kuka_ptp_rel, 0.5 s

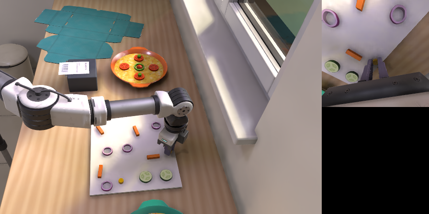R joints 37 89 -94 56 -88 86 -131, 899 -106 26, -1 0 -100, 51 86 0, 15. Torso joints 600. Base. Camera 802 -685 815, 6 70 -71, 100 1 10

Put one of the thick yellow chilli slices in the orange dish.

PTP_REL {A1 0.16, A2 1.99, A3 0.92, A4 1.27, A5 1.04, A6 1.81, A7 1.07}
GRIP(13.0)
